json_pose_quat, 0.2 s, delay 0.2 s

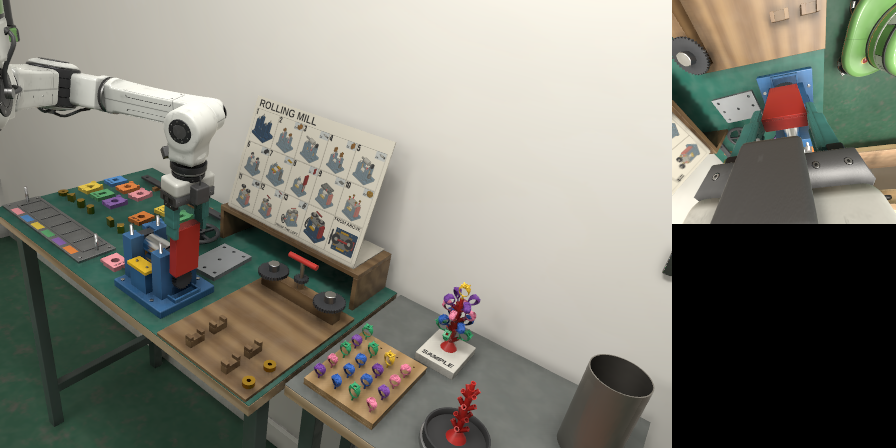R 680 10 201, 1 9 -100, -99 -13 -2, 60. Base. Camera 179 -851 741, 66 59 -46, 71 -70 12
{"arm": {"position": [0.680, 0.010, 0.201], "rotation": [0.038, -0.752, 0.657, 0.025], "gripper": 0.060}, "base": [0.000, 0.000, 0.000]}

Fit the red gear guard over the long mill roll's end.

{"arm": {"position": [0.677, 0.002, 0.155], "rotation": [0.079, -0.748, 0.658, 0.044], "gripper": 0.050}}
